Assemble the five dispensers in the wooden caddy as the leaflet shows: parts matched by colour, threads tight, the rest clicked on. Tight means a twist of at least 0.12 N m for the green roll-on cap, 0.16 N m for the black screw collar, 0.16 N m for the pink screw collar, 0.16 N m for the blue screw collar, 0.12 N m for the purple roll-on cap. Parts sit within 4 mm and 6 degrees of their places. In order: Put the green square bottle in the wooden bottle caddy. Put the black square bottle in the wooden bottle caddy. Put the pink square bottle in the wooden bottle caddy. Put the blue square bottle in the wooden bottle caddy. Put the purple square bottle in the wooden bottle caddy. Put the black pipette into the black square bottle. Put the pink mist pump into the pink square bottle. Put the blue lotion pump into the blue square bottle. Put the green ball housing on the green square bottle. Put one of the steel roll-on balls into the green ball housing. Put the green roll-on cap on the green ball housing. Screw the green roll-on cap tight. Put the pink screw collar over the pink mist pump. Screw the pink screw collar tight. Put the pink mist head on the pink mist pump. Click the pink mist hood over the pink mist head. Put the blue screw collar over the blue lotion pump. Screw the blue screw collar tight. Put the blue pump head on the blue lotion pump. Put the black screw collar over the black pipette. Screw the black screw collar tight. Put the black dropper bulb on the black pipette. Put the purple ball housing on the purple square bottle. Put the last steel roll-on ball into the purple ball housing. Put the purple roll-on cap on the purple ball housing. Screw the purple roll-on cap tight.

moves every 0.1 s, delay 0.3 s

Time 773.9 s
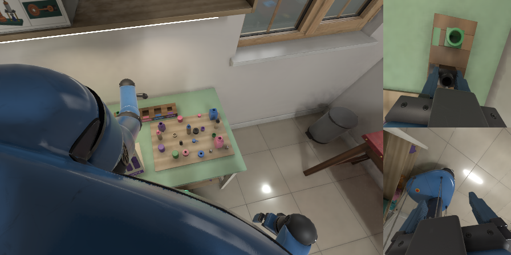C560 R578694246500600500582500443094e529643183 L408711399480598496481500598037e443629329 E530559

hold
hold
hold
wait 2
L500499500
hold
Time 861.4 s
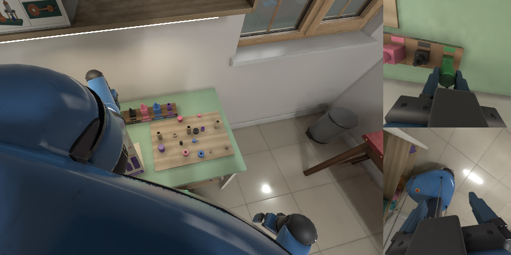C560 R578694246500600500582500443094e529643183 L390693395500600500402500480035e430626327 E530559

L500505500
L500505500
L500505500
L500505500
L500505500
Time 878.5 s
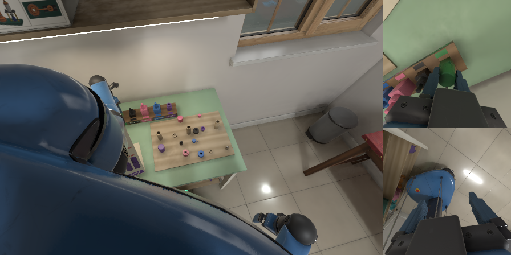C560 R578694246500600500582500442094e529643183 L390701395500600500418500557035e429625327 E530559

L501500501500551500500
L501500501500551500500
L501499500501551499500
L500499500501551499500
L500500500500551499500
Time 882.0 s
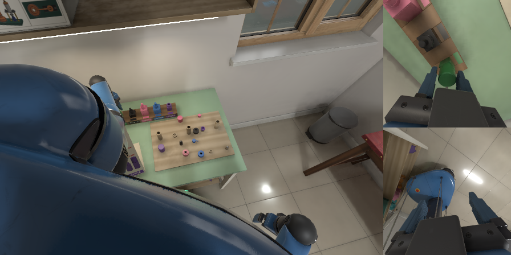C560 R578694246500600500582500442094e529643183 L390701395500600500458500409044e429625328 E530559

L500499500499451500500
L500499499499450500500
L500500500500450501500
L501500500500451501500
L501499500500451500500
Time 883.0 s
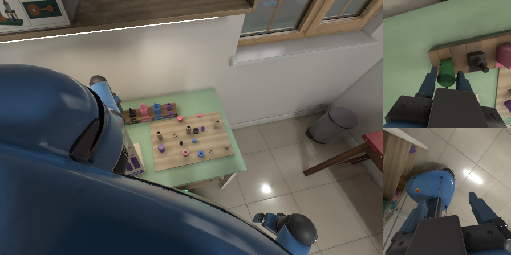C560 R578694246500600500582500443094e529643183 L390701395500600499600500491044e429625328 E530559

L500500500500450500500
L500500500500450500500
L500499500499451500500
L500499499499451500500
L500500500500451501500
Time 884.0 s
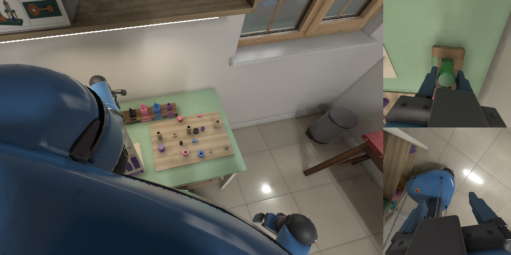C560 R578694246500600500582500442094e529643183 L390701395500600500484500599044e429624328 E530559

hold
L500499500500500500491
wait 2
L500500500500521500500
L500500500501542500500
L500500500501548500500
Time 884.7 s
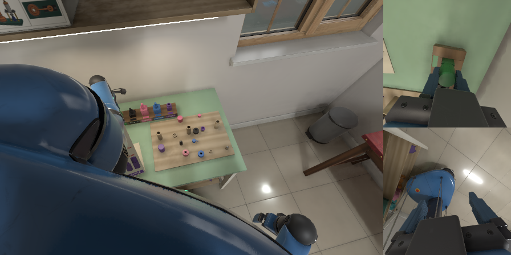C560 R578694246500600500582500443094e529643183 L390701395500600500480500598035e429624328 E530559

L500500500500548500500
L500500500500549500500
L500500500500549499500
L500499500500548499500
L500500500500548500500
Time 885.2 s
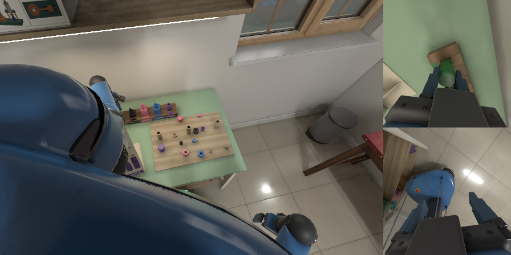C560 R578694246500600500582500443094e529643183 L390701395500600500554500584035e429625328 E530559

L501500500501549500500
L501500500501549499500
L500500500500550500500
L500500500500551500500
L500500500500551500500
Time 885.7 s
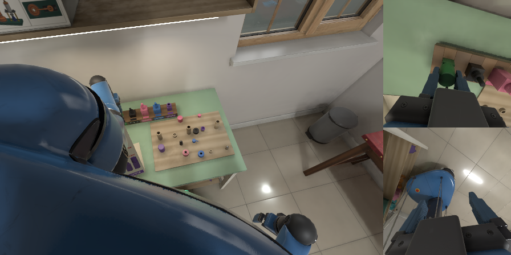C560 R578694246500600500582500442094e529643183 L390701395500600500599500517036e429625328 E530559

L501500500500547499500
L501500500500529499500
L500500500500512500500
hold
hold
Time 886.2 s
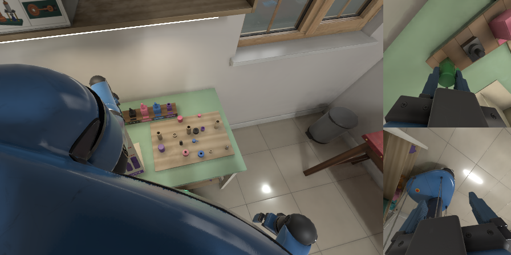C560 R578694246500600500582500443094e529643183 L390701395500600500574500433036e429625328 E530559

L500500500500501500515
L500500500500501500511
hold
hold
hold
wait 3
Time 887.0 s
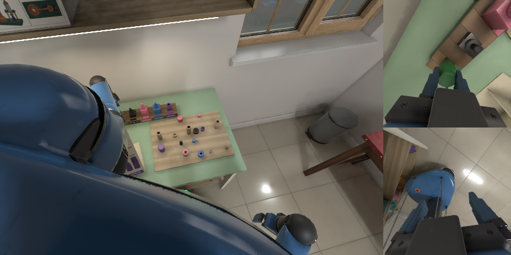C560 R578694246500600500582500442094e529643183 L390701395499600500568500426035e429625328 E530559

L500499500
hold
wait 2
L500490500
L501481499500500500505
L507476498500498500500
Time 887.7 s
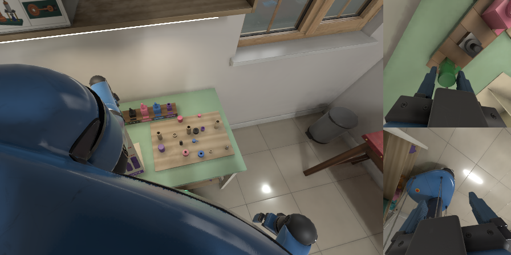C560 R578694246500600500582500442094e529643183 L390701395499600500567500426046e429625328 E530559

L516475496500496500500
L529482493500493500500
L540493488499491499497
L547502485499490499500
L549506484500489500500
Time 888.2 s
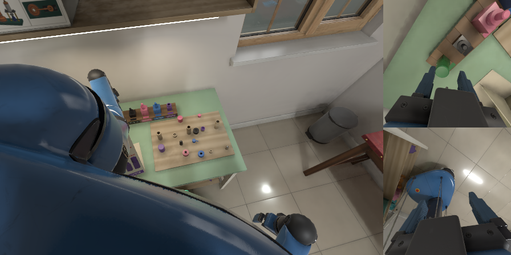C560 R578694246500600500582500442094e530643183 L395690394499600501570501429051e432629324 E530559

L549508483500488500507
L549508481499487499500
L547508480499486499500
L547508478500486500500
L546508477500486500500
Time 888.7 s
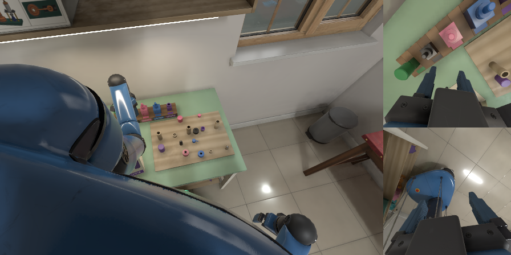C560 R578694246500600500582500443094e529643183 L421692386499600500583501445048e446642312 E530559

L546508476500486499500
L545508475500485499500
L544508473499485500500
L543508472499486500500
L542508471500486499500
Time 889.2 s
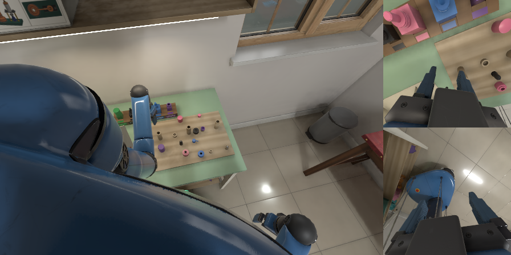C560 R578694246500600500582500443094e529643183 L449696372499600501596501473048e459650293 E530559

L541508470500487499500
L540508469500487499500
L540507467500487500500
L539508467500489500500
L536509468500490499500
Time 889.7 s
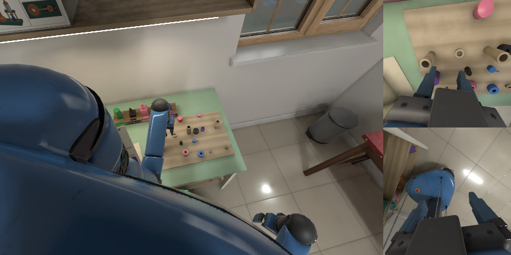C560 R578694246500600500582500442094e529643183 L470700357499600500600501496048e462653280 E530559

L532510469499491499500
L524513476499493499500
L516514485500496499500
L508512492500498499500
L504507497
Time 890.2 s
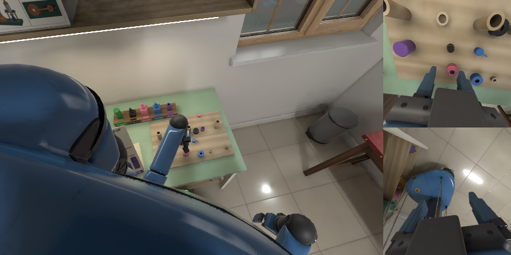C560 R578694246500600500582500443094e529643183 L490705339499600500599501516048e460653267 E530559

L501503500
L500501500500500500500
L500500500
hold
L500501500
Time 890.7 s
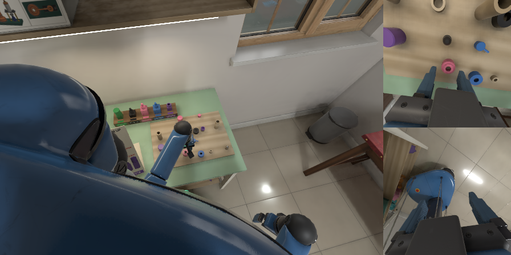C560 R578694246500600500582500442094e529643183 L493710336500600500598500520048e459653264 E530559

L501506501500499500500
L502512501
L502516501
L501518500
L501514500
L500509500
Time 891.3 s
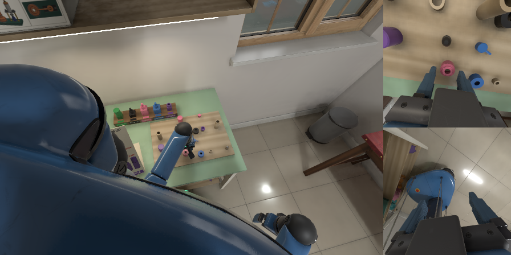C560 R578694246500600500582500442094e529643183 L494713336500600500598500520048e459653265 E530559

L500506500
L500504500
hold
hold
L500499500500500500481
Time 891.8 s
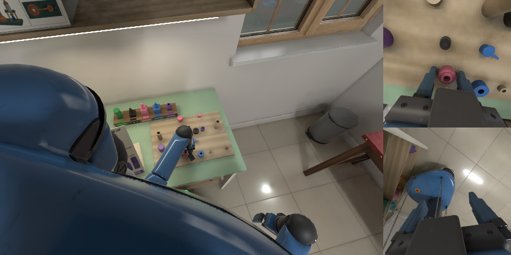C560 R578694246500600500582500443094e529643183 L494720336500600500598500520048e459653265 E530559

hold
L500500500
hold
hold
hold
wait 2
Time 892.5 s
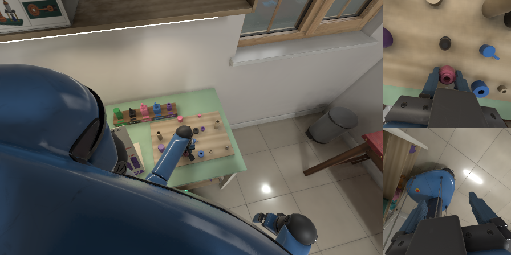C560 R578694246500600500582500443094e529643183 L494720336500600500598500520036e459653265 E530559

L499490500500497500490
L497480503500492500500
L490474511500484500500
L482472519500476500500
L476476525500471500500
L472483528499468501500
L472487528499468501500
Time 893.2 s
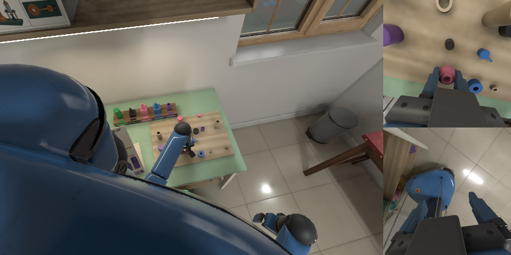C560 R578694246500600500582500442094e529643183 L492712339500600500594500533035e459653266 E530559

L474489527500468501500
L475489526501468501500
L476489524500468501500
L477490524500468500500
L477491524500468500500
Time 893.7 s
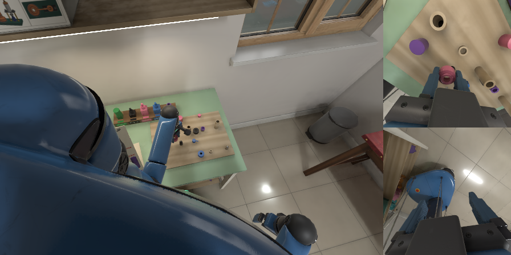C560 R578694246500600500582500442094e529643183 L476702355500600500554500584035e463653278 E530559

L477490523500468501500
L477490523500468501500
L477490523501468501500
L477490523501468501500
L477490524500468500500
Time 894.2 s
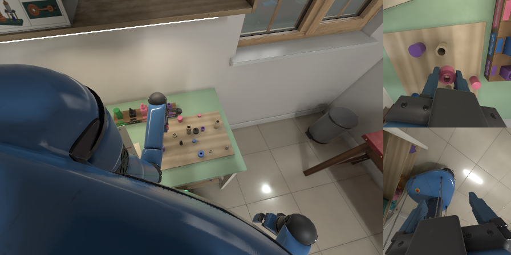C560 R578694246500600500582500443094e529643183 L464697367501600500501500600035e462651288 E530559

L476490524500468500500
L475489525500468500500
L475489525500468501500
L474489526500468501500
L473488528500468501500
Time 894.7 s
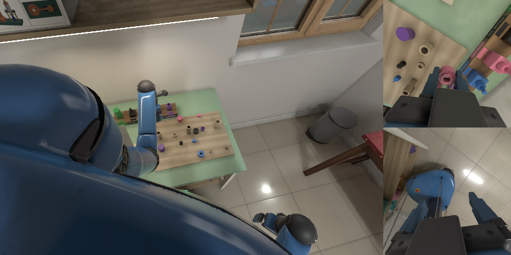C560 R578694246500600500582500443094e529643183 L451692380501600500442500582035e458648302 E530559

L471488529501469500500
L471490529501472500500
L476497524500478501500
L482503518500484501500
L491506509501490500500
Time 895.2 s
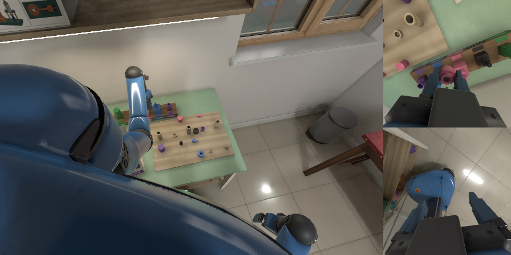C560 R578694246500600500582500443094e529643183 L436686395500600500406500533035e452639318 E530559

L497505503501495500500
hold
L500500500
hold
hold
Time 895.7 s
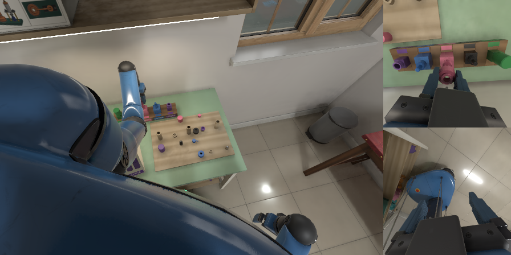C560 R578694246500600500582500442094e529643183 L428687403500600500400500506035e448633326 E530559

hold
L500502500
L500504500
L500505500
L500505500
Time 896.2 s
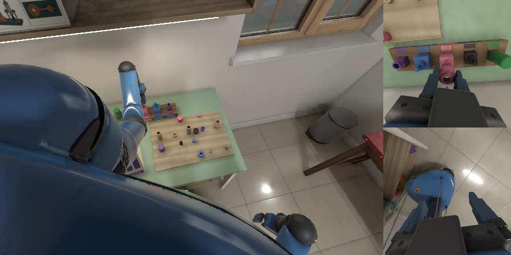C560 R578694246500600500582500443094e529643183 L428688403500600500400500506035e448633326 E530559

L500506500
L500506499
L500505500
L500505500
L500505500
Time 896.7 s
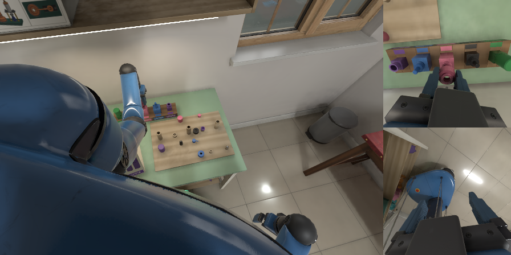C560 R578694246500600500582500443094e529643183 L428691403500600500400500506035e448633326 E530559

L500505499
L500505500
L500505500
L500505500
L500505500
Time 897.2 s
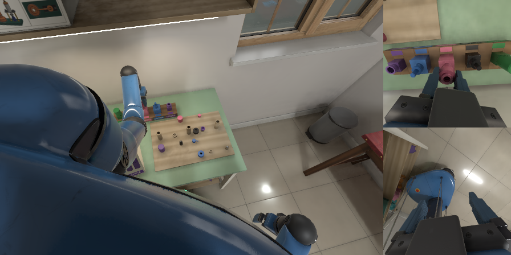C560 R578694246500600500582500443094e529643183 L428694403500600500400500506035e447633326 E530559

L500505500
L500505500
L500505500
L500503500
hold
